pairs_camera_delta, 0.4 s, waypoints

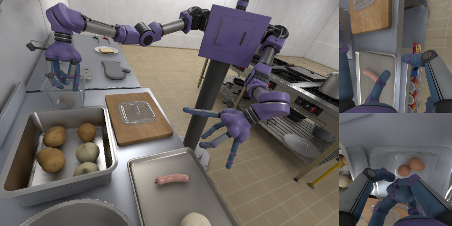R -458 -117 702, -15 95 29, 41 -20 89, 39, tips 0 -14 172, -14 0 153, -2 45 191, 25 0 113. L 139 108 642, -74 50 45, 31 -34 89, 45, tips 0 32 179, 143 0 160, 0 -32 179, -146 0 158. Camera 510, 18 -79 -58

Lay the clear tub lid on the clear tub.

R: position x=+13 y=-60 z=-47 rotation rx=+0.1 ry=+0.1 rz=-0.2 grip=-1 thumb thumb_x=+0 thumb_y=+1 thumb_z=-2 index index_x=-2 index_y=+0 index_z=-1 middle middle_x=+0 middle_y=+0 middle_z=+0 ring ring_x=+1 ring_y=+0 ring_z=+0 | L: position x=+97 y=-33 z=-10 rotation rx=+0.4 ry=+0.4 rz=+0.3 grip=-1 thumb thumb_x=+0 thumb_y=+0 thumb_z=+0 index index_x=+3 index_y=+0 index_z=-3 middle middle_x=+0 middle_y=-1 middle_z=+0 ring ring_x=+0 ring_y=+0 ring_z=+0
